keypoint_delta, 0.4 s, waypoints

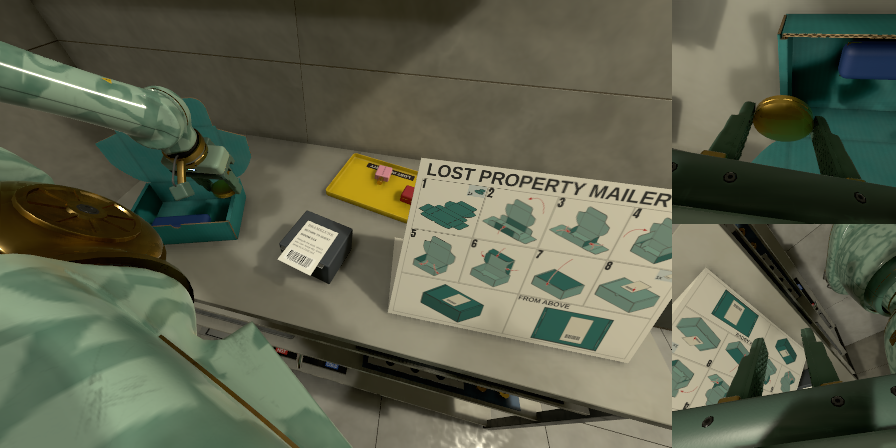R 424 258 -13, -29 93 24, -61 1 -79, 35. L -253 393 439, 7 94 32, -99 2 15, 57. Base. Head 45 50. Camera 513, 0 77 64, 100 0 0

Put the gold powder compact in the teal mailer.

R500500500 L419528534483497487475501519 B500500500 E499500
